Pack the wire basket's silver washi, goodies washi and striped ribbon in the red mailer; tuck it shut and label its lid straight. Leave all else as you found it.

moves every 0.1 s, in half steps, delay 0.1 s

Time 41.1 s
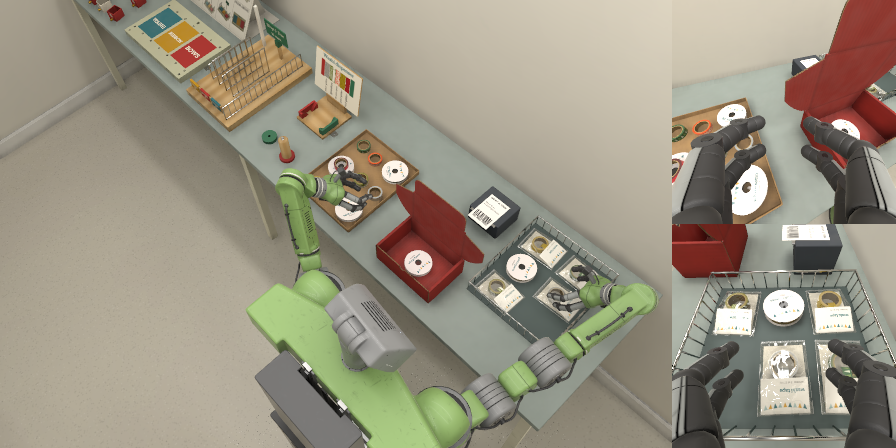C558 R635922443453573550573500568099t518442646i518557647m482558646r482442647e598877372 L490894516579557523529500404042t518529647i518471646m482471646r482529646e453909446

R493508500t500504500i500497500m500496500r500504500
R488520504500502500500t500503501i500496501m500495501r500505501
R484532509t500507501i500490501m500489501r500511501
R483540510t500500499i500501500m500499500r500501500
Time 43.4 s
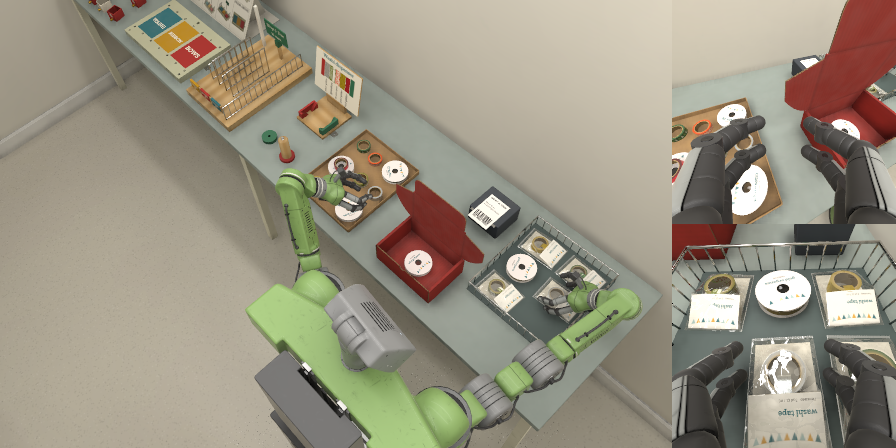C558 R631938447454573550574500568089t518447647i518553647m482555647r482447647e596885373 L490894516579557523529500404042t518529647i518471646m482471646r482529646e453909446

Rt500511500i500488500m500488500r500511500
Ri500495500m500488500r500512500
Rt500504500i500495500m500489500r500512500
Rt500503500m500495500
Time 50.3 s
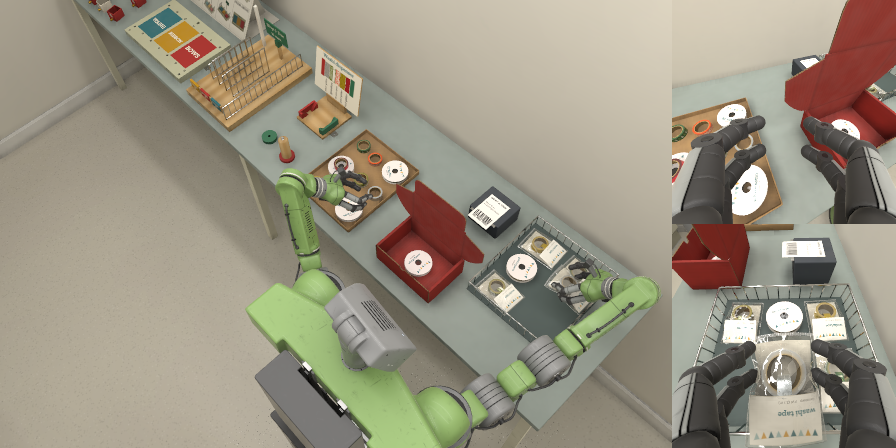C558 R634913444454573550574500568061t518461647i518538646m482538646r482462647e597873372 L490894516579557523529500404042t518529647i518471646m482471646r482529646e453909446

hold
hold
Rr500507499
hold
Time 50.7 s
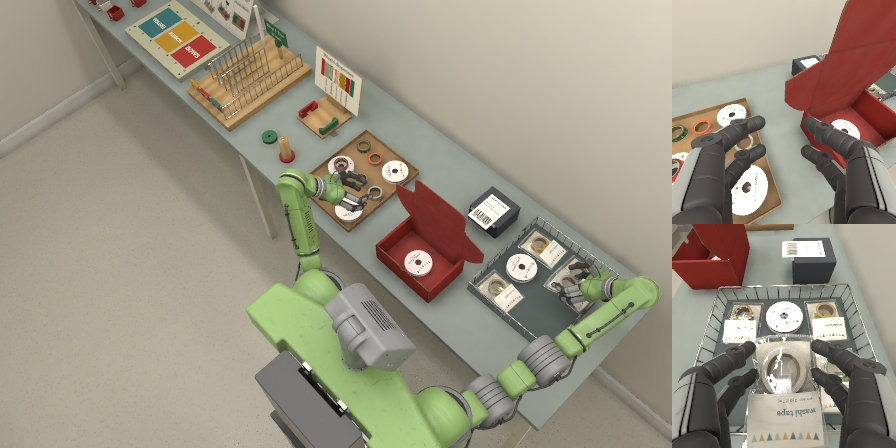C558 R634913444454573550574500568061t518461647i518538646m482538646r482462647e597873372 L490894516579557523529500404042t518529647i518471646m482471646r482529646e453909446

hold
hold
Rm500494500r500507498
hold
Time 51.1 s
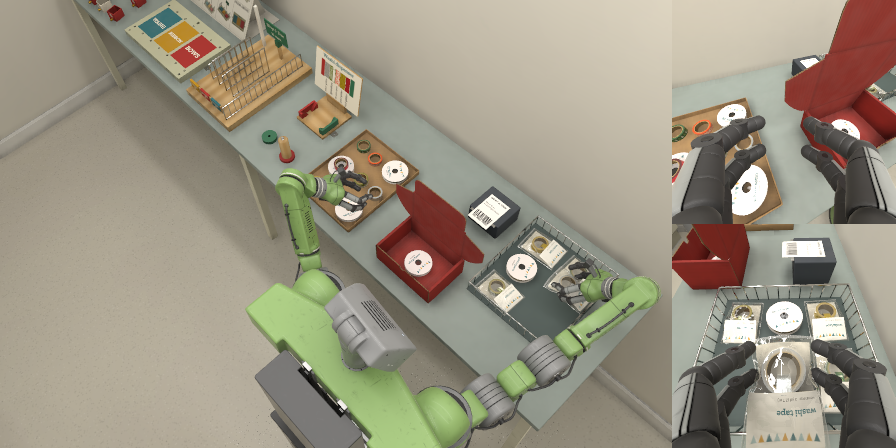C558 R634913444454573550574500568061t518461647i518538646m482538646r482462647e597873372 L490894516579557523529500404042t518529647i518471646m482471646r482529646e453909446

hold
R481494496500506500500
R460490494498512499500r500506499
R436484490498518499500
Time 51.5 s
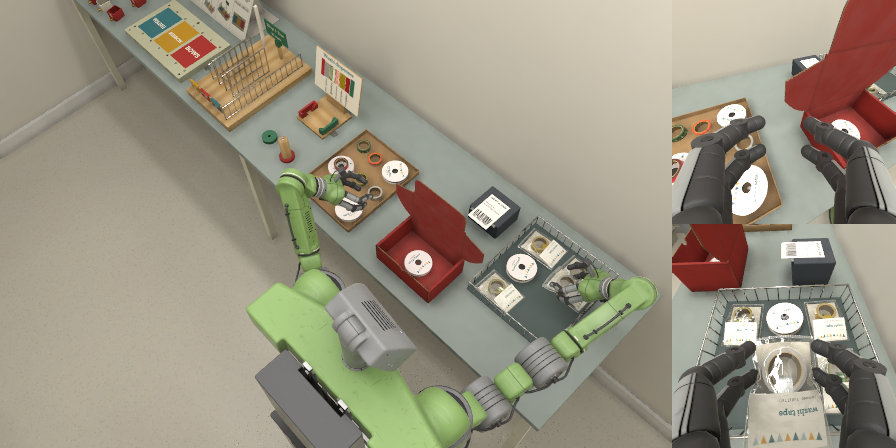C558 R631913444456573551576500565061t518461647i518538646m482539647r482462646e595875371 L490894516579557523529500404042t518529647i518471646m482471646r482529646e453909446

R420478488499522502500
R404476487499528502500m500493499r500506500e414556467
R397474487497530500500e408554465
R393472486496530502500r500506500e408546468 Le500500503
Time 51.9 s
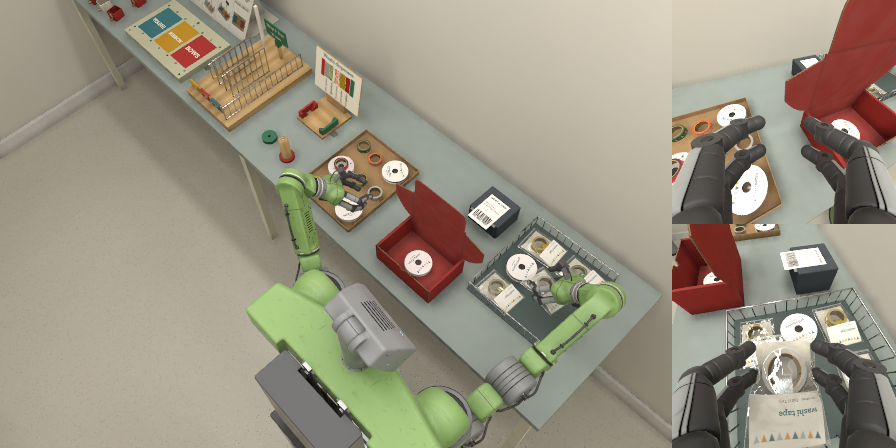C558 R611908441469575559588500547061t518461647i518538646m482539647r482462646e573891363 L490894516579557523528499404042t518529647i518471646m482471646r482529646e453909446

R393472486496532502500
R393472486496532502500
R392470488498532503500
R391472492498532503500
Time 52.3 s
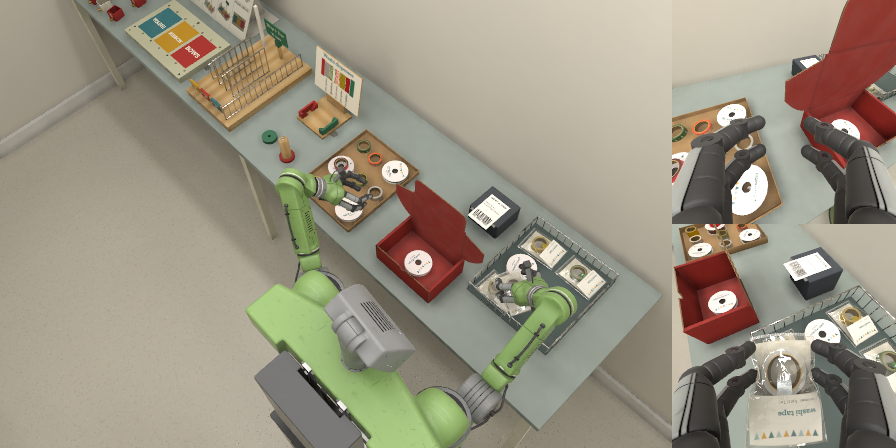C558 R588902439484576563597502523061t518461647i518538646m482538647r482461647e553898355 L490894516579557523528499404042t518529647i518471646m482471646r482529646e453909446

R391476495496532502500
R395482507494534501500
R397486518497536500500
R404490533497536500500
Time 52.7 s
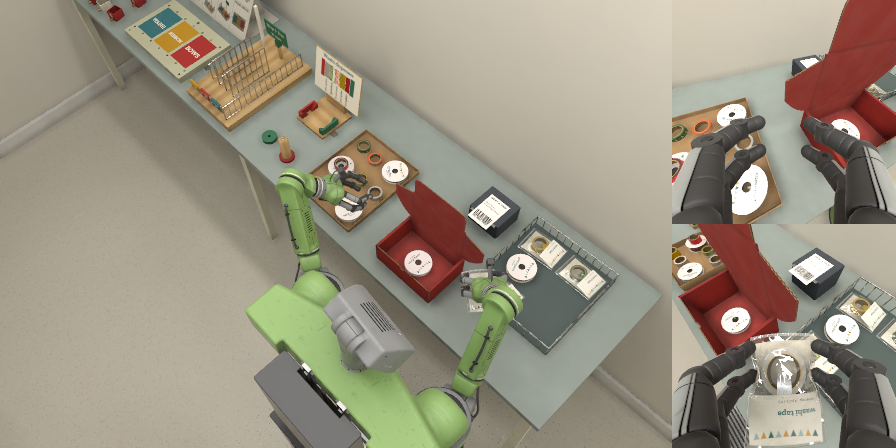C558 R565898441501577563600502496061t518461647i518538646m482538647r482461647e540904353 L490894516579557523529500404042t518529647i518471646m482471646r482529646e453909446

R414496547496536502500
R424502564497536500500
R433508575497536500500
R442514586497534500500
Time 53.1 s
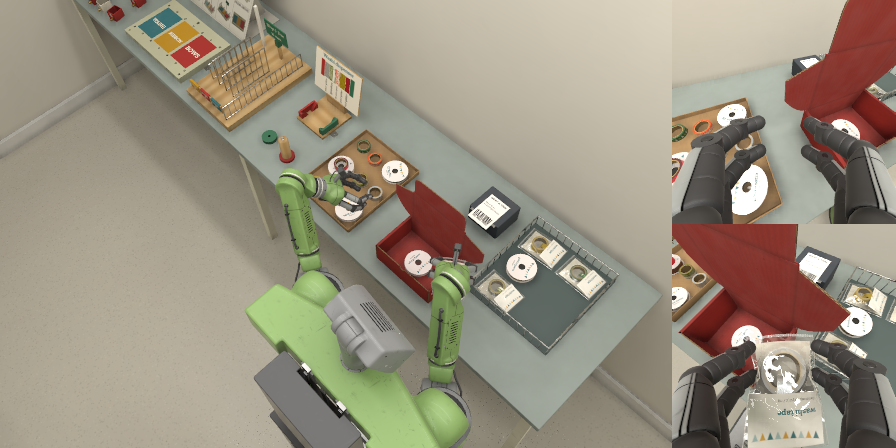C558 R548898454518580558595502469061t518461647i518538646m482538647r482461647e532901362 L490894516578557523529500404042t518529647i518471646m482471646r482529646e453909446

R450518592498532499500
R455520596500532500500
R456524594500532500500
R465540578500526500500
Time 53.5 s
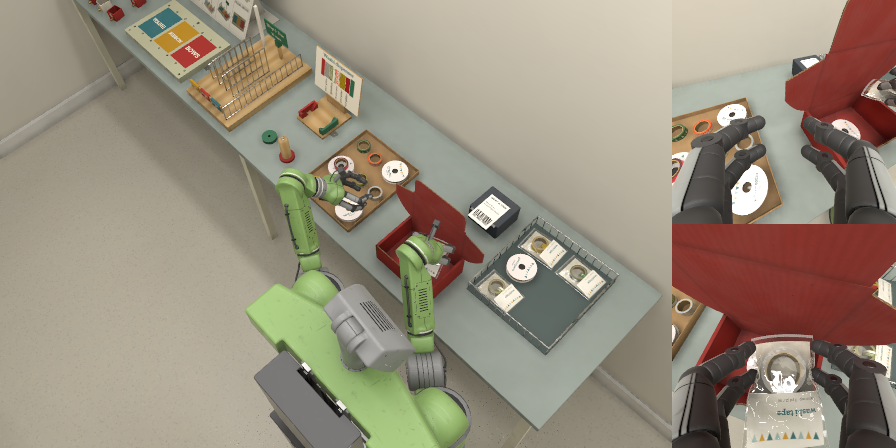C558 R538903475532581550584500446061t518461647i518538646m482538647r482461647e524894379 L490894516578557523529500404042t518529647i518471646m482471646r482529646e453909446

R476558559500518500500
R490572535500510500500r500507499
R501580513502504501500
R503580500
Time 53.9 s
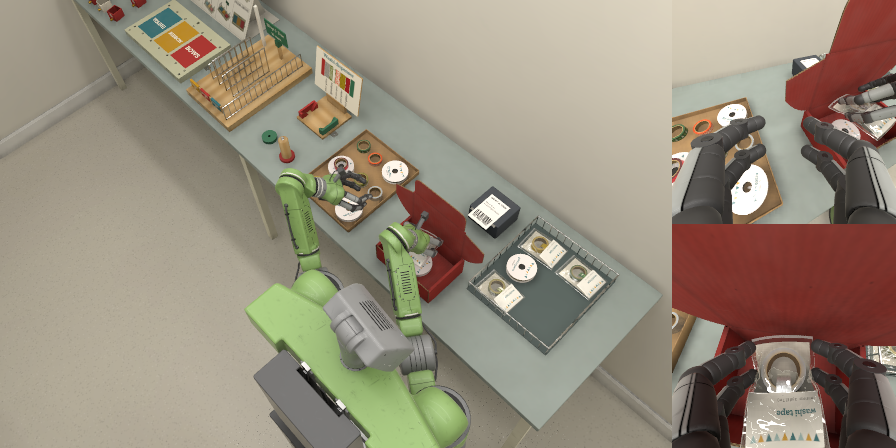C558 R535918484536581545578500438061t518461647i518538646m482538646r482462647e521896385 L490894516579557523529500404042t518529647i518471646m482471646r482529646e453909446

R501574496
R499562492
R495550489
R494534491
